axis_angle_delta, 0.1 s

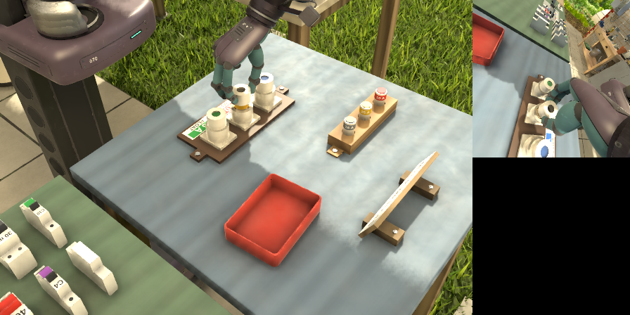R 456 72 78, 0 0 -100, -35 -94 0, 27, tips 15 25 124, 24 67 125, 7 66 125, -10 43 56, -22 42 51. Camera 937 -513 659, -46 54 -71, 79 62 -5

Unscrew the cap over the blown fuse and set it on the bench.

position: 0.0 0.0 0.3; rotation: -0.04 0.04 -1.00 1.5; gripper: 1.2; thumb: 0.2 2.5 -0.8; index: -0.2 -1.3 -0.4; middle: 0.0 -1.1 -0.4; ring: 0.0 0.0 0.0; little: 0.0 0.0 0.0
